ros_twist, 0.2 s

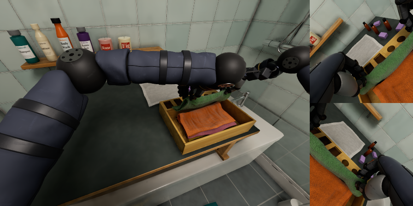R 571 -320 161, 13 4 -99, 85 51 14, 0, tips 18 44 122, 24 60 126, 4 59 125, -13 53 122, -28 55 109. L 509 -147 170, 13 5 -99, -98 -13 -14, 0, tips 16 -47 121, 21 -61 126, 3 -59 125, -13 -54 122, -28 -57 109. Base. Head 0 40. Camera 135 0 460, 76 0 -64, 0 -100 0

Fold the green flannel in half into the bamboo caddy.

right_twist: {linear: {x: -0.009, y: -0.002, z: -0.004}, angular: {x: 0.00, y: 0.00, z: 0.00}}
right_gripper: {position: 0.000}
right_thumb: {thumb_x: 0.000, thumb_y: 0.000, thumb_z: 0.000}
right_index: {index_x: 0.000, index_y: 0.000, index_z: 0.000}
right_middle: {middle_x: 0.000, middle_y: 0.000, middle_z: 0.000}
right_ring: {ring_x: 0.000, ring_y: 0.000, ring_z: 0.000}
right_little: {little_x: 0.000, little_y: 0.000, little_z: 0.000}
left_twist: {linear: {x: -0.015, y: -0.004, z: -0.005}, angular: {x: 0.00, y: 0.00, z: 0.00}}
left_gripper: {position: 0.000}
left_thumb: {thumb_x: 0.000, thumb_y: 0.000, thumb_z: 0.000}
left_index: {index_x: 0.000, index_y: 0.000, index_z: 0.000}
left_middle: {middle_x: 0.000, middle_y: 0.000, middle_z: 0.000}
left_ring: {ring_x: 0.000, ring_y: 0.000, ring_z: 0.000}
left_little: {little_x: 0.000, little_y: 0.000, little_z: 0.000}
cmd_vel: {linear: {x: 0.000, y: 0.000}, angular: {z: 0.00}}
head: {pan: 0.00, tilt: 0.00}
